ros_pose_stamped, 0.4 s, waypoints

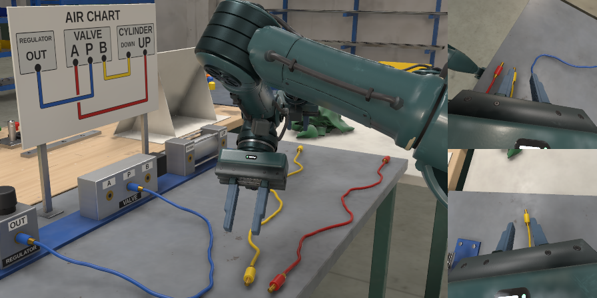R 577 -507 87, 21 -61 -77, -95 -31 -1, 33. L 401 134 85, -17 66 -73, 97 26 0, 33. Base. Camera 46 796 433, 49 -83 -29, -86 -51 0
right_pose: {position: {x: 0.5774, y: -0.5070, z: 0.0871}, orientation: {x: 0.761, y: -0.551, z: 0.280, w: 0.197}}
right_gripper: {position: 0.0331}
left_pose: {position: {x: 0.4007, y: 0.1339, z: 0.0854}, orientation: {x: -0.568, y: -0.738, z: -0.223, w: 0.288}}
left_gripper: {position: 0.0334}
base: {forward: 0.0000, left: 0.0000, turn_left: 0.000}

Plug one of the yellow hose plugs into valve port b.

right_pose: {position: {x: 0.5735, y: -0.5335, z: 0.0700}, orientation: {x: 0.745, y: -0.572, z: 0.271, w: 0.210}}
left_pose: {position: {x: 0.3873, y: 0.1280, z: 0.0687}, orientation: {x: -0.536, y: -0.761, z: -0.209, w: 0.299}}
base: {forward: 0.0001, left: 0.0000, turn_left: 0.000}
